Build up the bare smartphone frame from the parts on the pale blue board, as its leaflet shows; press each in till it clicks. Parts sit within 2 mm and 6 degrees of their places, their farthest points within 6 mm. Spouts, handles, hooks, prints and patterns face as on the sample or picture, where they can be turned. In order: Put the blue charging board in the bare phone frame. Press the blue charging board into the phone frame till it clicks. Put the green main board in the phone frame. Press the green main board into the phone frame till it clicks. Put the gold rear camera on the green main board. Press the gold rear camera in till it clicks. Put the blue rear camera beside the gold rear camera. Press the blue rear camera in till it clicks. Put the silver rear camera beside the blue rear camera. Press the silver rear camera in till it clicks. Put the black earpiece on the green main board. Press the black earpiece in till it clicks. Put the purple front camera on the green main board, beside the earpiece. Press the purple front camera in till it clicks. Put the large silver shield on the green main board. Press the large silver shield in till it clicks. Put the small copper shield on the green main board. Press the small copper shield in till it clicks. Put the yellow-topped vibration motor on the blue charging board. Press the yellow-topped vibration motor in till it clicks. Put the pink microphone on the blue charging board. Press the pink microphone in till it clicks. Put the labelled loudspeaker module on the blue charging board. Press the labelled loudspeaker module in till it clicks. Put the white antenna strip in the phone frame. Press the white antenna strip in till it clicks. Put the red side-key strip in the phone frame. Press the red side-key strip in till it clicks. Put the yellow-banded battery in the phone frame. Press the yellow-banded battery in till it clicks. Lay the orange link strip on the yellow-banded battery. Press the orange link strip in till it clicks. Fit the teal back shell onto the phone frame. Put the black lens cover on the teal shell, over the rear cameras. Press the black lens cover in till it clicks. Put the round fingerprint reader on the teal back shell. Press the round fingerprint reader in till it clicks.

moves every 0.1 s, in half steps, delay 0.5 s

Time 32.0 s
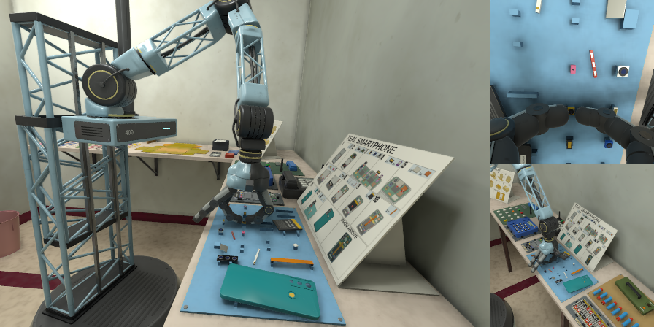C513 R502574401496600500400496504007t500484658i530625657m500514660r470616664e485415472

Ri500495504m500499498r500502498
Ri500494505r500501499
Ri500494505
hold
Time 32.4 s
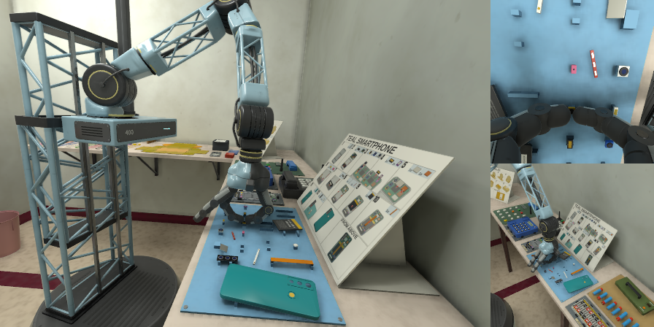C513 R503574401496600500400496504002t500486659i530625657m500511660r470620661e485415472

R500500500i500497503m500499500r500502498
R500492500
R500482502500498500500i500498501
R506474520500486500500i500501499
